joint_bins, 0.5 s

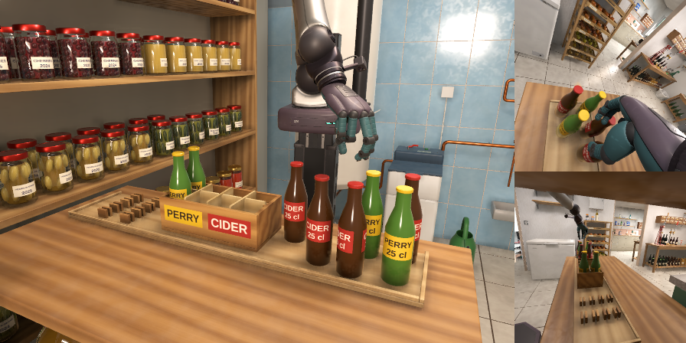R joints -3 39 12 85 28 29 -58, 628 196 236, 0 0 -100, 68 74 0, 40, tips 15 19 124, 24 74 125, 6 74 125, -10 40 66, -21 39 60. Torso joints 766. Camera 1387 251 410, -91 -31 -28, -32 95 0

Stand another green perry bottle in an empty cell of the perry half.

115 138 126 124 124 119 138 107 128 128 128 128 128 128 128 128 128 128 128 128 128 128 128 128
